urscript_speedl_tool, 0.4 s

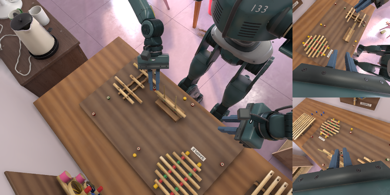R -38 671 346, -3 71 -70, -100 0 4, 12. L 178 606 173, -50 82 28, 48 0 88, 25. Base. Camera 1721, -9 91 41, 99 10 0

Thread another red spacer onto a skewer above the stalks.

speedl(in_tool([0.011, -0.067, -0.025, 0.00, -0.02, -0.01]), a=5) # right
rq_move(254) # right
speedl(in_tool([0.000, 0.000, 0.000, 0.00, 0.00, 0.00]), a=5) # left
rq_move(197) # left
set_base([0.000, 0.000, 0.000])
